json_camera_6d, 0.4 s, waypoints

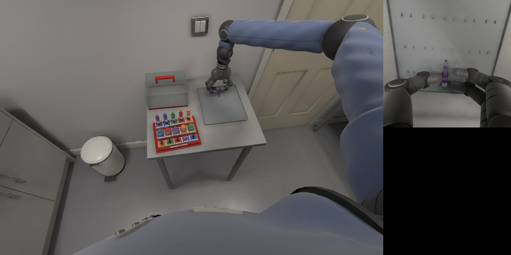R 160 -222 1082, 0 54 84, -99 12 -7, 20, tips 0 -22 159, 15 21 160, -15 20 160. Base. Head -8 57. Camera 1676, 0 -54 -84
{"arm": {"position": [0.160, -0.222, 1.082], "rotation": [0.140, 0.831, -0.539, -0.990, 0.118, -0.075], "gripper": 0.020, "thumb": [0.000, -0.022, 0.159], "index": [0.015, 0.021, 0.160], "middle": [-0.015, 0.020, 0.160]}, "base": [0.000, 0.000, 0.000], "head": [-0.142, 1.000]}

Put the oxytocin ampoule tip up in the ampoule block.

{"arm": {"position": [0.163, -0.217, 1.090], "rotation": [0.139, 0.835, -0.532, -0.990, 0.118, -0.074], "gripper": 0.020, "thumb": [0.000, -0.022, 0.159], "index": [0.015, 0.021, 0.160], "middle": [-0.015, 0.021, 0.160]}, "base": [0.000, 0.000, 0.000], "head": [-0.142, 0.997]}
